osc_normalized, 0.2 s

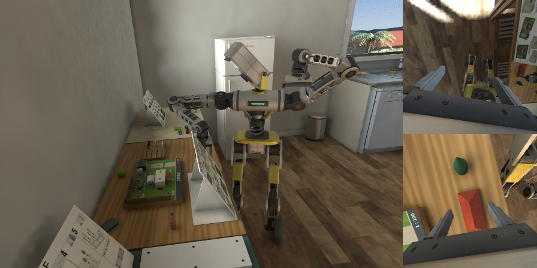R 201 -319 838, -25 -7 -97, -27 96 0, 79. L 289 182 1208, 0 0 -100, 0 -100 0, 110. Base. Camera 1501 10 1540, -89 -23 -39, -23 97 -5

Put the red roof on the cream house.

[-0.001, 0.004, -0.008, 0.000, 0.000, 0.000, -0.44, 0.000, 0.000, 0.000, 0.000, 0.000, 0.000, -1.00, 0.000, 0.000, 0.000]
